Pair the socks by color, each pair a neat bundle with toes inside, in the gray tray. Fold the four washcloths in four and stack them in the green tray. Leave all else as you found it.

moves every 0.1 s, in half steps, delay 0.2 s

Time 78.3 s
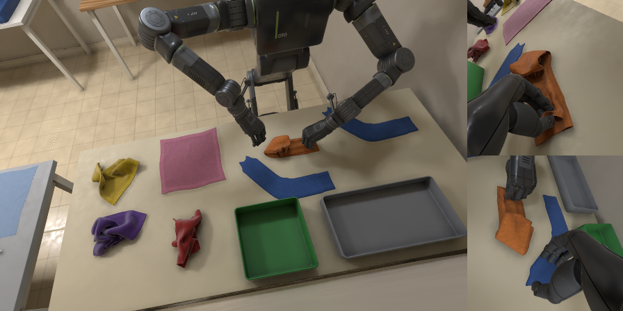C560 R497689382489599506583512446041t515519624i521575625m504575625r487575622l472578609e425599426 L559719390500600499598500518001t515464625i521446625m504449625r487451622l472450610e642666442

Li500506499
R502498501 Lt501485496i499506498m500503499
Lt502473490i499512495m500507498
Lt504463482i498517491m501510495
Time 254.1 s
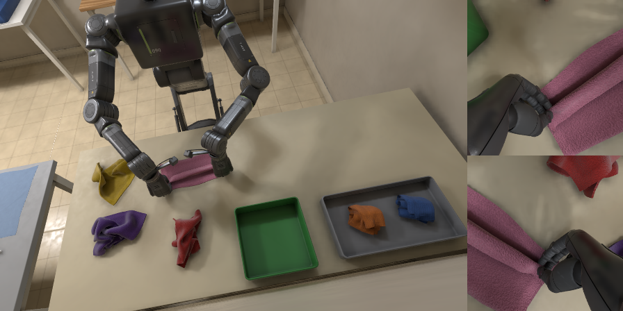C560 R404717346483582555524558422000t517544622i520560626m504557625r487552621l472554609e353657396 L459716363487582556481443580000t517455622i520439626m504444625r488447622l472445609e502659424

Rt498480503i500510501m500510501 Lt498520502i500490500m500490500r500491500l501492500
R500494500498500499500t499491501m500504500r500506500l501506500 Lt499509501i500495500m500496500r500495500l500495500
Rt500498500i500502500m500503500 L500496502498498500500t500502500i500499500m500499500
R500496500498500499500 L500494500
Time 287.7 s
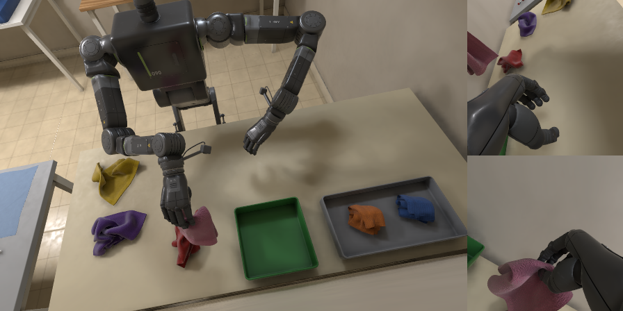C560 R449661293507588454514453413003t514542622i523559626m505561626r487554622l473554609e375662366 L500694375500600500587500549047t515484624i521423625m504422625r488422622l472420610e553630453

hold
hold
hold
hold
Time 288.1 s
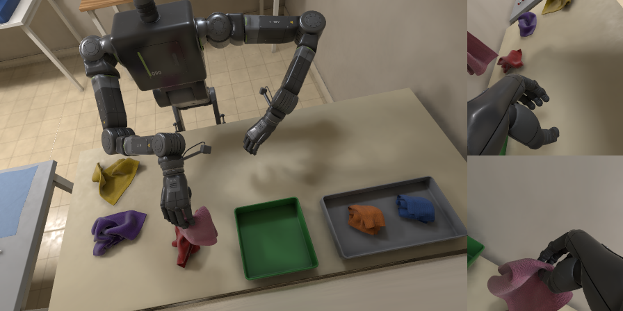C560 R449661293507588454514453413003t514542622i523559626m505561626r487554622l473554609e375662366 L500694375500600500587500549047t515484624i521423625m504422625r488422622l472420610e553630453

hold
hold
hold
hold
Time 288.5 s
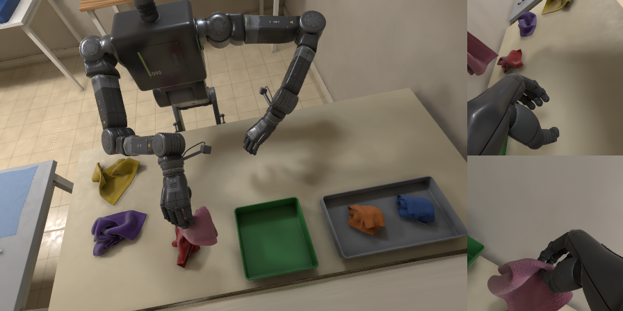C560 R449661292507588454514453413003t514542622i523559626m505561626r487554622l473554609e375662366 L500694375500600500587500549047t515484624i521423625m504422625r488422622l472420610e553630453

B500501500
B502506500
B506515500
B511527500
B515537499
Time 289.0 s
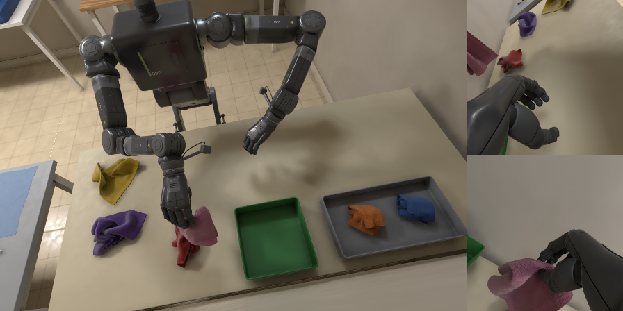C560 R449661292507588454514453413003t514542622i523559626m505561626r487554622l473554609e376662366 L501694375500600500587500549047t515484624i521423625m504422625r488422622l472420610e553630453

B518545499
B520551499
B522555500
B523557499
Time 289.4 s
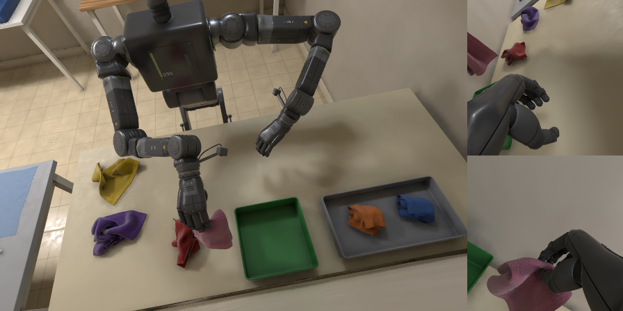C560 R461660290508588454514453413003t514542622i523559626m505561626r487554622l473554609e391662362 L512694372500600500587500549047t515484624i521423625m504422625r488422622l472420610e568630450

B523556499
B522553499
B520549500
B517543500
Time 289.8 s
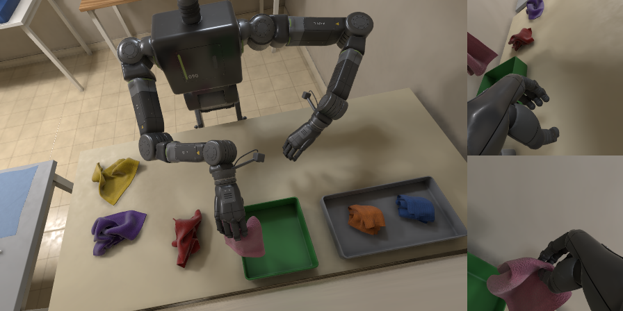C560 R489661283507588454514453413003t514542622i523559626m505561626r487554622l473554609e415662357 L540694366499600500587501549047t515484624i521423625m504422625r488422622l472420610e592630444

B513534499
B510525499
B505514500
hold
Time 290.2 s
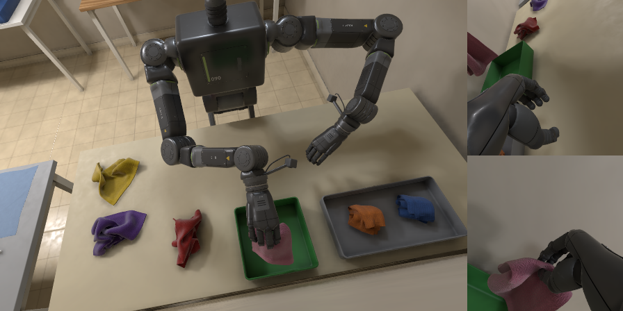C560 R508661278507589454514454413003t514542622i523559626m505561626r487554622l473554609e434662352 L560694361499600500587501549047t515484624i521423625m504422625r488422622l472420610e612630439

hold
hold
hold
hold
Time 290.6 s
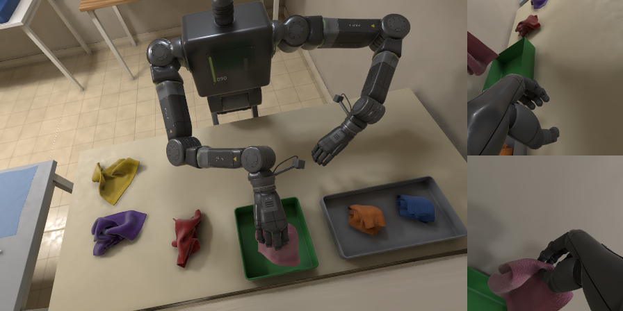C560 R511661278507589454514453413003t514542622i523559626m505561626r487554622l473554609e437662351 L563694360499600500587501549047t515484624i521423625m504422625r488422622l472420610e615630438

hold
hold
hold
hold
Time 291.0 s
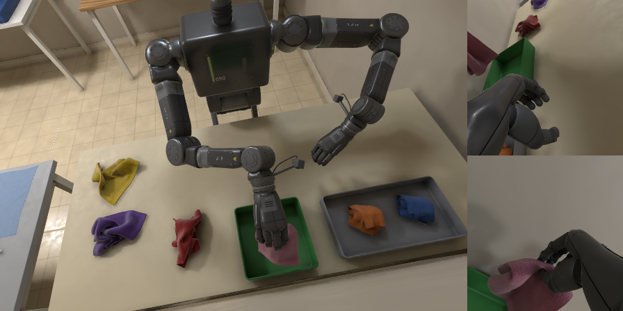C560 R511661278507589454514453413003t514542622i523559626m505561626r487554622l473554609e438662351 L563694360499600500587501549047t515484624i521423625m504422625r488422622l472420610e615630438

hold
hold
hold
hold
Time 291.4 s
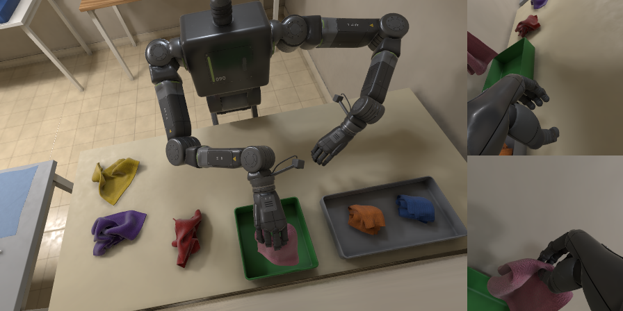C560 R511661278507588454514453413003t514542622i523559626m505561626r487554622l473554609e437662351 L563694360500600500587500549047t515484624i521423625m504422625r488422622l472420610e615630438

hold
hold
hold
hold
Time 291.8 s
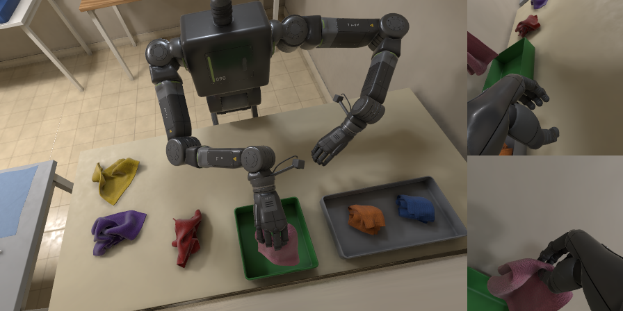C560 R511661278507589454514453413003t514542622i523559626m505561626r487554622l473554609e438662351 L563694360499600500587501549047t515484624i521423625m504422625r488422622l472420610e615630438

hold
hold
hold
hold
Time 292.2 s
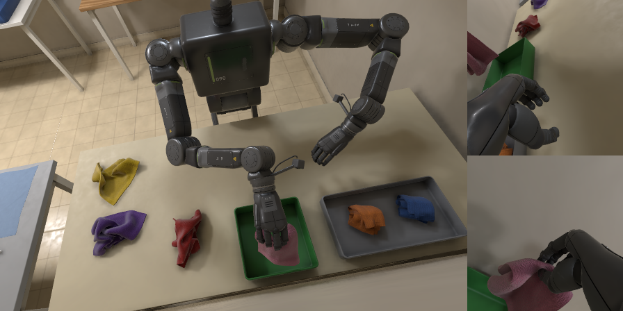C560 R511661278507588454514453413003t514542622i523559626m505561626r487554622l473554609e438662351 L563694360500600500587500549047t515484624i521423625m504422625r488422622l472420610e615630438

hold
hold
hold
hold
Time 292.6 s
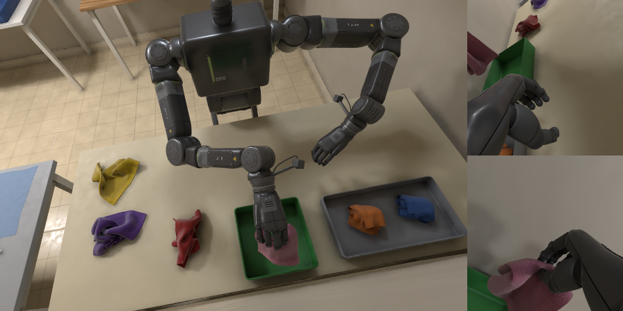C560 R511661278507588454514453413003t514542622i523559626m505561626r487554622l473554609e438662351 L563694360500600500587500549047t515484624i521423625m504422625r488422622l472420610e615630438

hold
hold
hold
hold
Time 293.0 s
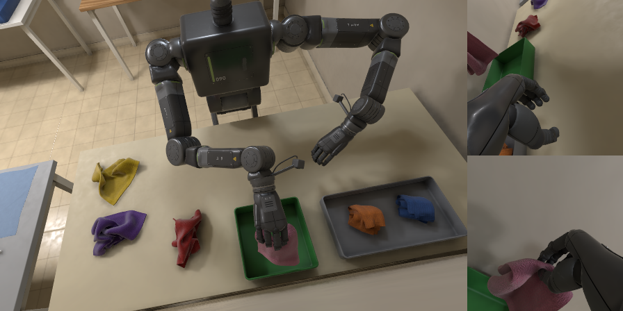C560 R511661278507588454514453413003t514542622i523559626m505561626r487554622l473554609e438662351 L563694360500600500587500549047t515484624i521423625m504422625r488422622l472420610e615630438

hold
hold
hold
hold
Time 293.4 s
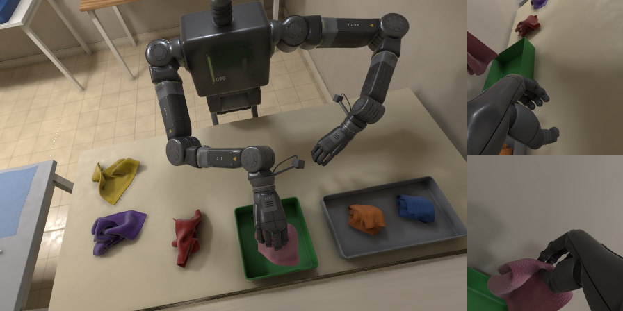C560 R511661278507588454514453413003t514542622i523559626m505561626r487554622l473554609e438662351 L563694360500600500587500549047t515484624i521423625m504422625r488422622l472420610e615630438

hold
hold
hold
hold
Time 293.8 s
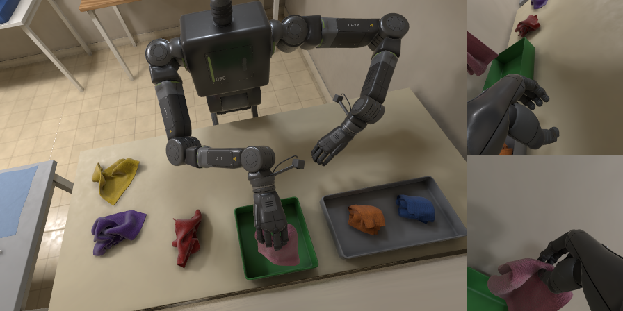C560 R511661278507588454514453413003t514542622i523559626m505561626r487554622l473554609e438662351 L563694360500600500587500549047t515484624i521423625m504422625r488422622l472420610e615630438

R498504499500496500500
R497510495500492500500
R495518489500486500500
R497520486500484498500
R496524484500482498500
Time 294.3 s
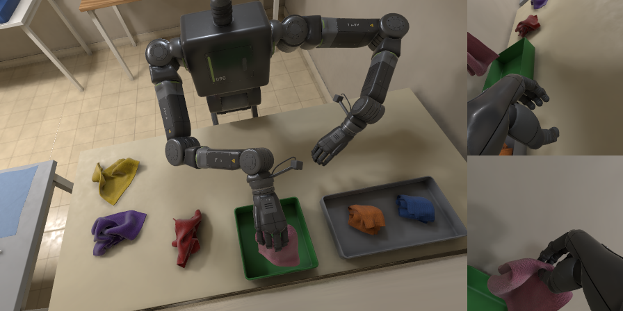C560 R511662277509589454517454413003t514542622i523559626m505561626r487554622l473554609e437663352 L563694360499600500587501549047t515484624i521423625m504422625r488422622l472420610e615630438

R496524484500480498500
R496528483500478500500
R496530484500474500500
R497532488500472500500
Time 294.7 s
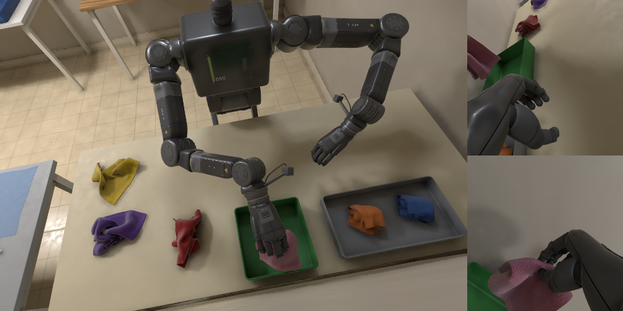C560 R511668274515589456528453416003t514542622i523559626m505561626r488553622l473554609e432664352 L563694360499600500587501549047t515484624i521423625m504422625r488422622l472420610e615630438

R496532491498472499500
R496534493498478499500m500487495
R497536497500484498500
R498540499500490500500
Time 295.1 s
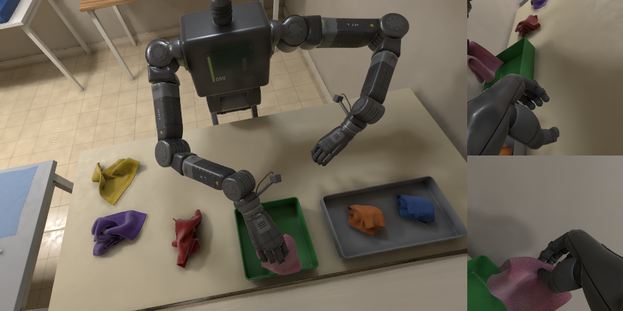C560 R511675271523588459543453423003t515542622i523559626m505561626r488553622l473554609e427665352 L563694360500600500587500549047t515484624i521423625m504422625r488422622l472420610e615630438

R498542500500492500500
R499538502
R498530507502500500500
R499522519502504500500
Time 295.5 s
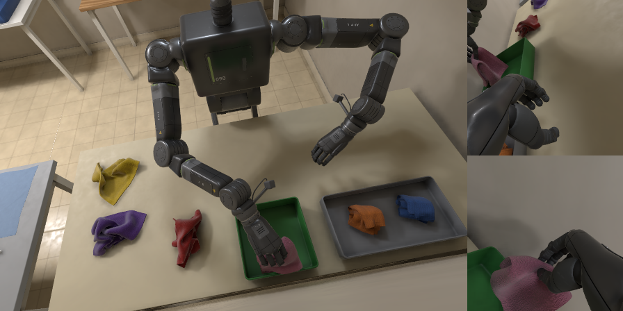C560 R511683270526588461549453426003t515542622i523559626m504560627r488553622l473554609e424667353 L563694360499600500587501549047t515484624i521423625m504422625r488422622l472420610e615630438

R498516533502510501500r500499500e499520515
R498514544502512501500
R497512546502512501500
R496518542507512502500
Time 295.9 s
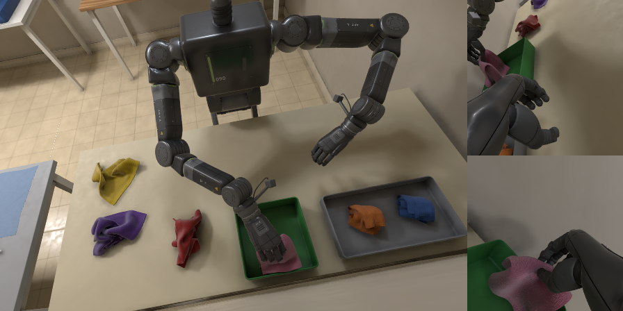C560 R511688275523589461546455424003t515542622i523559626m504560627r488553622l473554609e424670355 L563694360500600500587500549047t515484624i521423625m504422625r488422622l472420610e615630438

R497520536509514504500
R498526532509514504500
R499530531509512504500
R499530529509512504500t504527487
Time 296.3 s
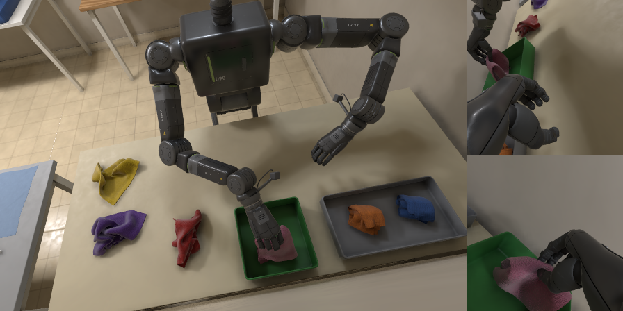C560 R511692283518591463540459418003t515542623i523559626m504560627r487553622l473554609e425675359 L563694360500600500587500549047t515484624i521423625m504422625r488422622l472420610e615630438

R499528527509512504500
R498530525509512504500
R498530523509512504500m500487494l500499500
R497530521510512506500
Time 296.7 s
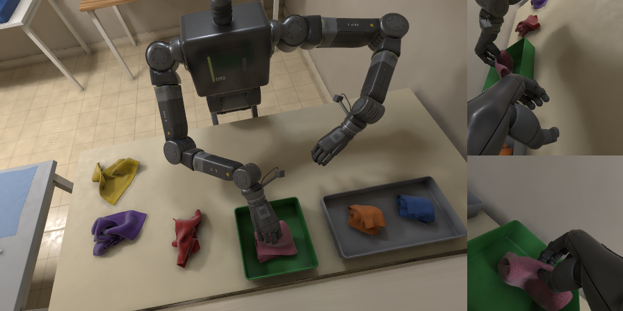C560 R510699288513594468533465412003t514541623i523559626m504560627r487553622l473554609e428679363 L563694360500600500587500549047t515484624i521423625m504422625r488422622l472420610e615630438

R497530519511512503500i497481492r500498499
R496530517511512503500
R498528517511512503500
R499524513509510504500t505528486
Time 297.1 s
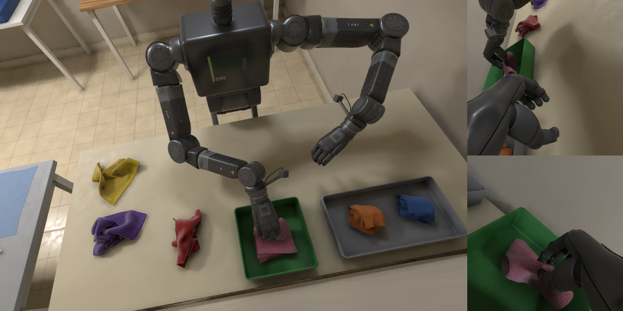C560 R510705293508596474527473408003t514541623i523558626m504560627r487553622l473553609e431681365 L563694360500600500587501549047t515484624i521423625m504422625r488422622l472420610e615630438

R499518511507508502500
R498510507504504501500
hold
hold
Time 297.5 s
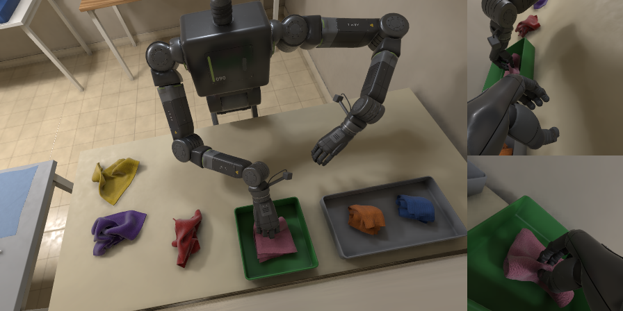C560 R510710295504598479521479405003t514541623i524558626m504560627r487552622l473553609e434682367 L563694360500600500587501549047t515484624i521423625m504422625r488422622l472420610e615630438

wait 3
R498498499
hold
R498498499
hold
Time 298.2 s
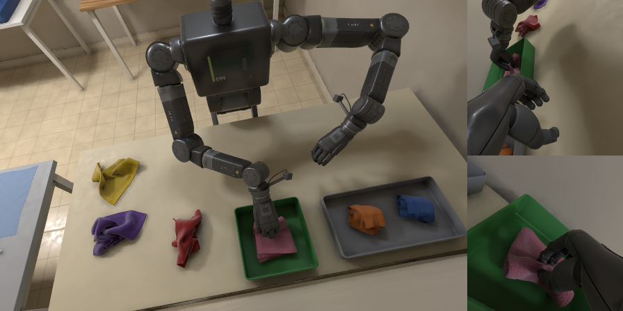C560 R510710295504598480521479405003t514541623i524558626m504560627r487552622l473553609e434683367 L563694360499600500587501549047t515484624i521423625m504422625r488422622l472420610e615630438

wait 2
R499502502502502500500
R499506504504504499500
R498512507504504501500
R498514507504504501500
R498516507506504500500e506498499
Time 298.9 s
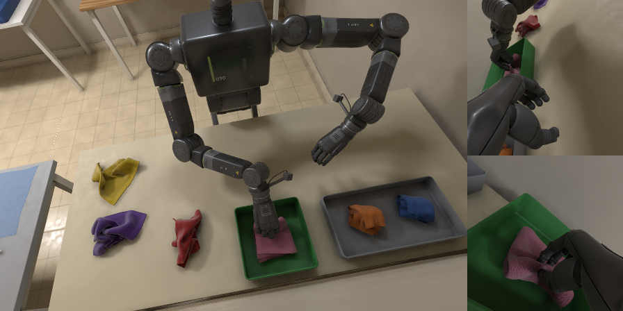C560 R510711295504598481520480404003t514541623i524558626m504560626r487552622l473553609e435683367 L563694360500600500587501549047t515484624i521423625m504422625r488422622l472420610e615630438

R498514507506506500500
R498510507504506501500
R500510506504504501500
hold
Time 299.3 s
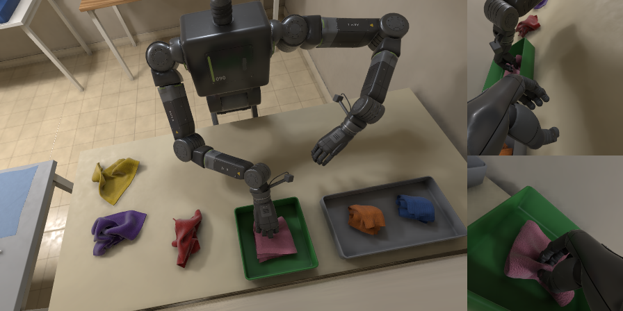C560 R510714297503599484517484403003t514541623i524558626m504560626r487552622l473553609e435683368 L563694360500600500587501549047t515484624i521423625m504422625r488422622l472420610e615630438

hold
hold
R498498500500500500500
hold
hold
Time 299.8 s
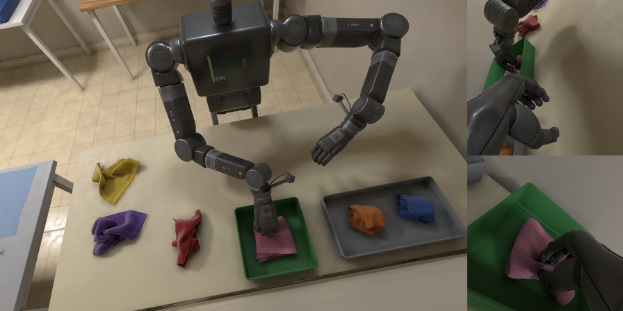C560 R510715297502599486516486402003t514541623i524558626m504560626r487552622l473553609e436683368 L563694360500600500587501549047t515484624i521423625m504422625r488422622l472420610e615630438

hold
R498498500
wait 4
R499502502t504524489i497485494m501490496r500501500l500502500
R497506503t503507496i497496497m501499497r500508500l500506500
R497506505502500500500t502489501i498508500m500507499r500512500l499515500
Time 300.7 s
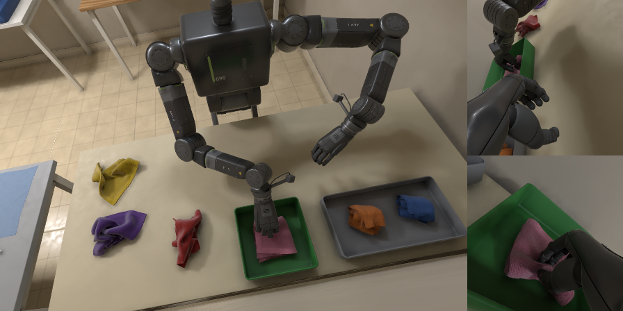C560 R510715297502599486516486402003t514541623i524558626m504560626r487553622l473553609e436683368 L563694360500600500587501549047t515484624i521423625m504422625r488422622l472420610e615630438

Rt501483501i498511499m500509499r500515500l500513500
R497500503t502482502i499511500m500509500
R497500503t501489501i499508500m500507500l501507500
Rt500497500i499505500m500505500l500505500
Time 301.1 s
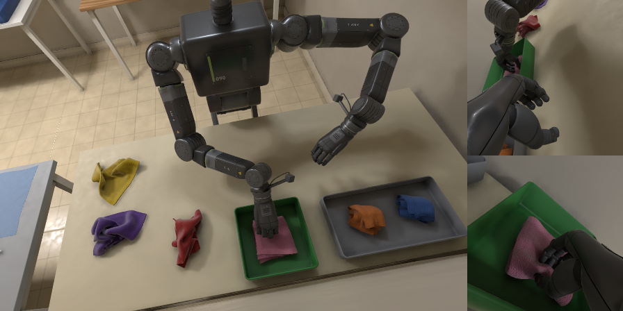C560 R510716298502599486516486402023t515529624i521567625m504567625r487567622l472567609e436683368 L563694360500600500587501549047t515484624i521423625m504422625r488422622l472420610e615630438

R497498503t500501500i500503500
hold
R497498505i500500501m500500501
hold
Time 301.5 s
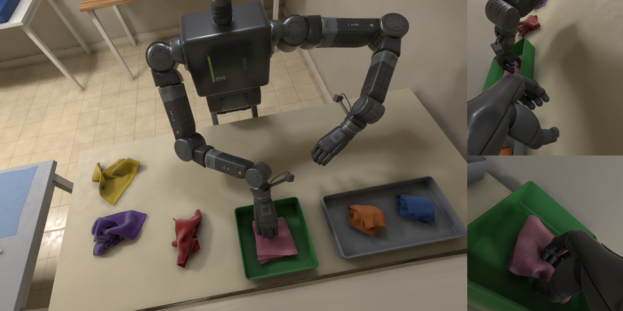C560 R509716299502599486516486402035t515523624i521573625m504573625r487570622l472572609e436683369 L563694360500600500587501549047t515484624i521423625m504422625r488422622l472420610e615630438

R499496504500498500500t500499500m500500501r500502500l500502500
R499494504
R497492505i501499500l500501500
R497488505
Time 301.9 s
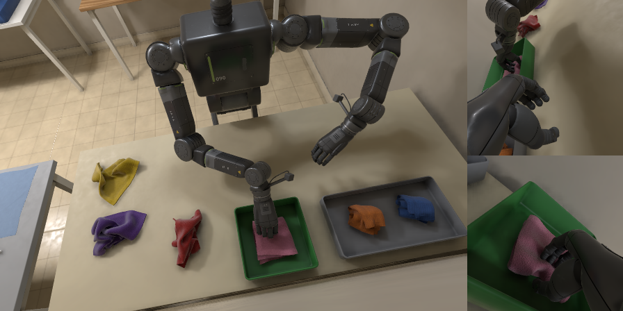C560 R509715299502599486516486402035t515523624i520573626m504573626r487571622l472574609e436683369 L563694360500600500587501549047t515484624i521423625m504422625r488422622l472420610e615630438

R497484505i501499499m500499499
R499478502i500499499
R499476502t500497500i500502500m500502500r500502500l500503500
R497468503t500495500i500505500m500505500r500505500l500505500
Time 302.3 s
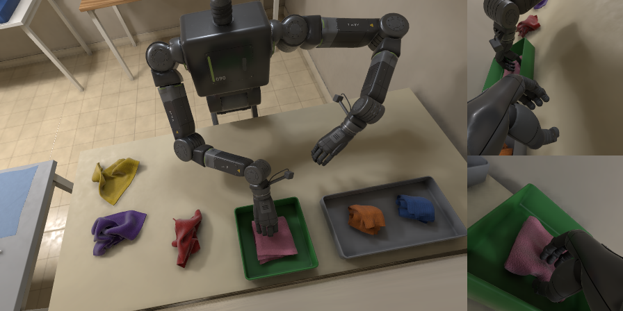C560 R509713300502599486517486402035t515522624i522572625m504572625r487572622l472574609e435683369 L563694360500600500587501549047t515484624i521423625m504422625r488422622l472420610e615630438

R497460505498500499500
R497448503496500499500
R495440505494500500500
R495432505494500500500
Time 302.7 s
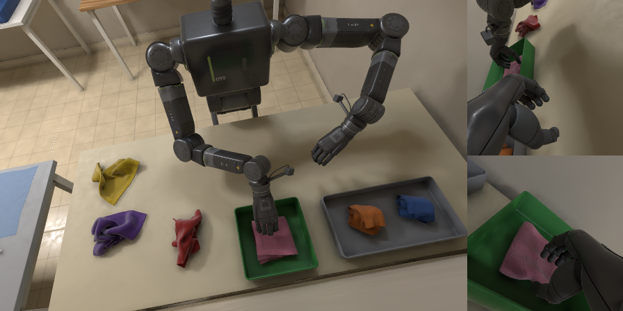C560 R509706300503599485517485402043t515518624i522576625m504577625r487577622l472579609e435683368 L563694360499600500587501549047t515484624i521423625m504422625r488422622l472420610e615630438

R495430503496500499500e501480481
R495430503498500499500e505478478
R495436503498500499500e505480480
R497448503498500499500
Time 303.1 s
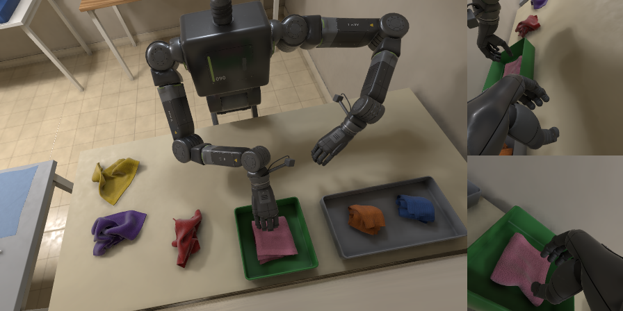C560 R509693301503598482517481403044t515517624i522577625m504577625r487577622l472579609e435680365 L563694360499600500587501549047t515484624i521423625m504422625r488422622l472420610e615630438

R496458501498500500500
R496476501498500500500
R498490500
hold
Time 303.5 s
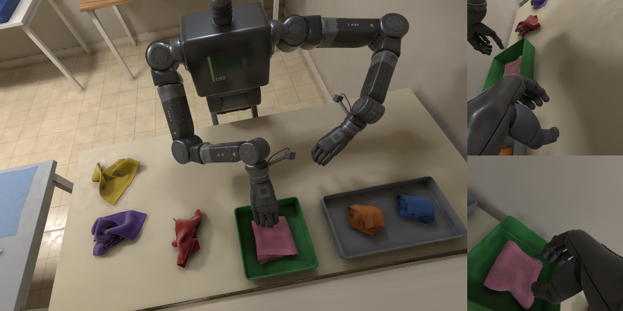C560 R508683301504598480516480403044t515517624i522577625m504577625r487577622l472579609e436677362 L563694360499600500587501549047t515484624i521423625m504422625r488422622l472420610e615630438

hold
B499497500
B496489500
B491476499
B487464499
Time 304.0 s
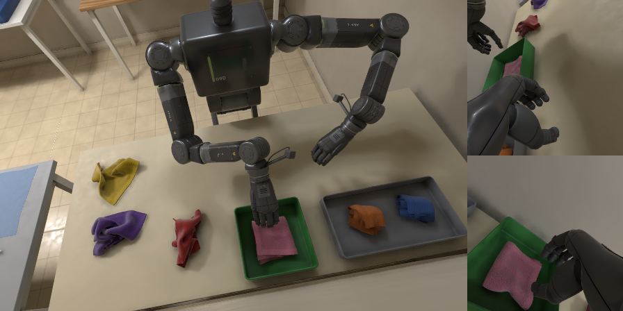C560 R508683301504598480516480403044t515517624i522577625m504577625r487577622l472579609e436677362 L563694360499600500587501549047t515484624i521423625m504422625r488422622l472420610e615630438

B483453499
B480445499
B477440499
B477438499
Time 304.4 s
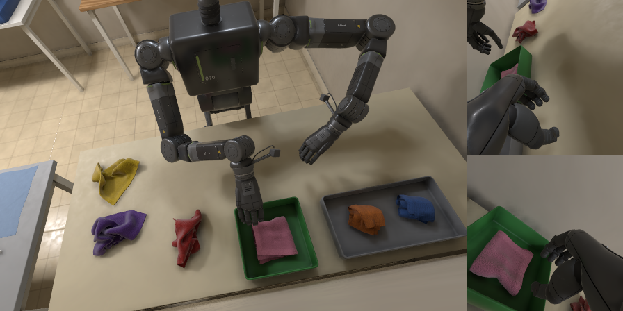C560 R494683304504598480516480403044t515517624i522577625m504577625r487577622l472579609e421677365 L549694363499600500587501549047t515484624i521423625m504422625r488422622l472420610e601630441

B478440499
B480444498
B481450498
B484458499
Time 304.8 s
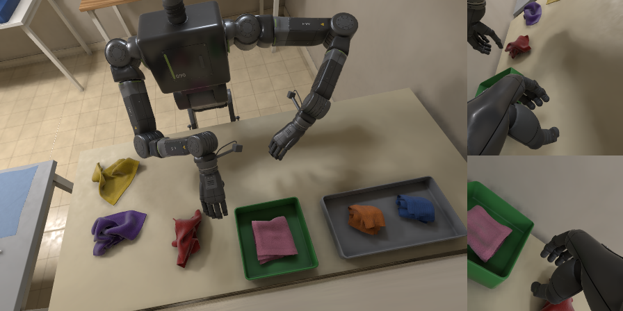C560 R466683310504598480516479403044t515517624i522577625m504577625r487577622l472579609e395677370 L521694368500600500588500548047t515484624i521423625m504422625r488422622l472420610e575630446

B489470500
B494482500
R506500499
hold
